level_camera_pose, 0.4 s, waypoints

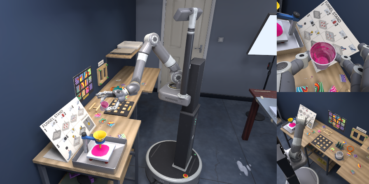R -249 710 1254, -82 41 -40, -57 -52 63, 49, tips 0 -38 176, 30 95 176, 0 35 178, -30 100 175. Base. Camera 951, 0 43 90, 100 -1 0
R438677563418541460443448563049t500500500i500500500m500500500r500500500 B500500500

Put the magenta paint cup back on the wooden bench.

R438677565418541461443448564034t500506499m500490498
